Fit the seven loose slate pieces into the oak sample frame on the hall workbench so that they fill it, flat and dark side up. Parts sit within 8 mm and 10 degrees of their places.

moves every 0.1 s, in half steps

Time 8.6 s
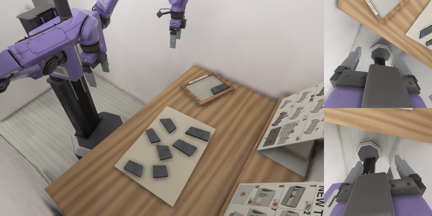C547 R434621406500600500472500404094e368586358 L516621486500600500471500404094e446557531

hold
R501500502
R505500509501498502500
R516502521502496506500e519470515
R527502534504496510500e532446528
R544504547506496513500e544424544
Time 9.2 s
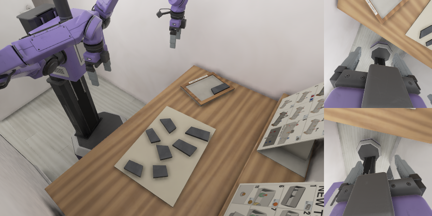C547 R436621408498600501473500404094e370582360 L516621486500600500471500404094e446557530

R559506555506496513500e553410560
R573510556505498509500e557402578
R584512551503500503500e556402592
R592512542500504497500e553408600
R594510529498504491500e547418602
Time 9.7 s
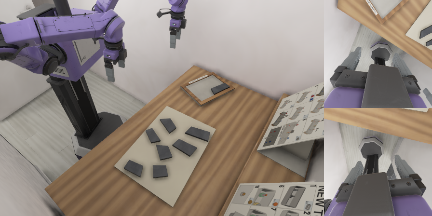C547 R449623418491600504474501403094e381564374 L516622486500600500471500404094e446557530

R591506519495504486500e537432597
R577504509494504484500e527448583
R558500502494502487500e519466561
R535498501495502491500
hold
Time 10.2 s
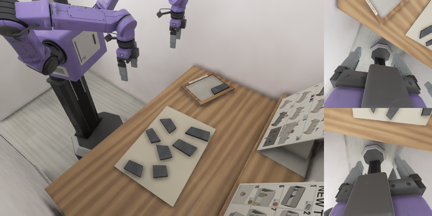C547 R463624420499600500472500404094e387554389 L516622486500600500471500404094e446557530

hold
hold
R500500500
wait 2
B501500497
B503500489
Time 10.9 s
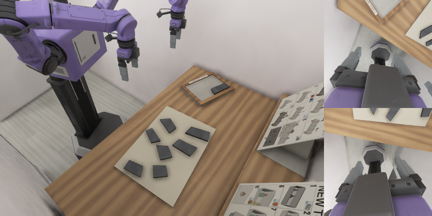C547 R464624420500600500471500404094e388554390 L516621485500600500471500404094e446557530

B505500478
R500500497 L500500497 B508500467
B510500457
R499500496 L499500496 B513499448
B515499439
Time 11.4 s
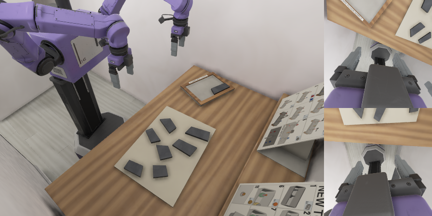C547 R458624405500600500458500409094e379554387 L519621463500600500458500409094e454557519

L499500496 B517499432
B518499427
R499500498 B519499422
B520498418
B520498414
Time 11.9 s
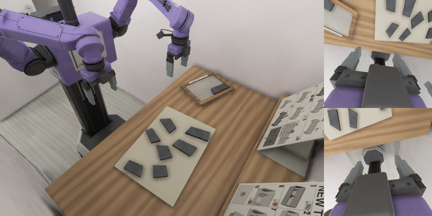C547 R441624380500600500435500424094e360554383 L515622419500600500435500424094e468557492

B521498414
R497500500 B521498415
B521498417
L500500500 B519498419
B518498424
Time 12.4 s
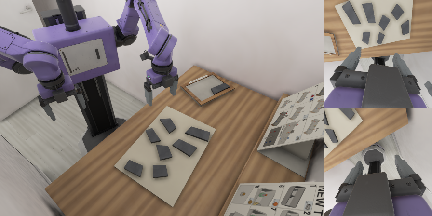C547 R417624360500600500417500444094e339554386 L499622378500600500417500444094e474557457

B517498430
B516499437
B514499445
R503500500 L503500503 B512499453
B509499462
